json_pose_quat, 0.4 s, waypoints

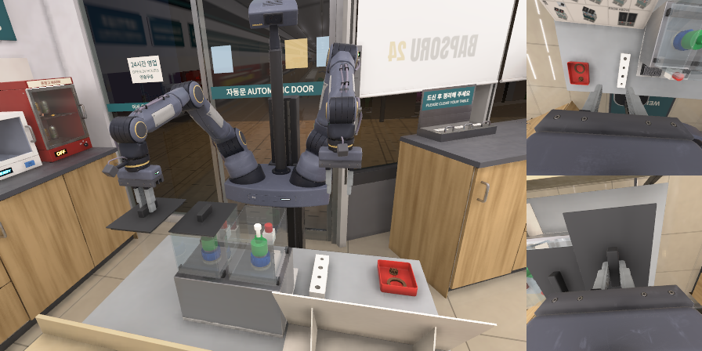R 618 -247 1094, 0 0 -100, 0 -100 0, 17. L 454 275 1102, 0 0 -100, -1 -100 0, 44. Base. Camera 1234 289 1460, -89 -27 -37, -26 96 -7
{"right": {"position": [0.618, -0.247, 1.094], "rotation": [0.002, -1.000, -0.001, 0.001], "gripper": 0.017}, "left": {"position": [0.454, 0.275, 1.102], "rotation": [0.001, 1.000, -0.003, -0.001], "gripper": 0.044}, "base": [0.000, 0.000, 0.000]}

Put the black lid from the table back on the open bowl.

{"right": {"position": [0.604, -0.169, 1.130], "rotation": [0.001, -1.000, -0.002, 0.000], "gripper": 0.000}, "left": {"position": [0.454, 0.276, 1.102]}}
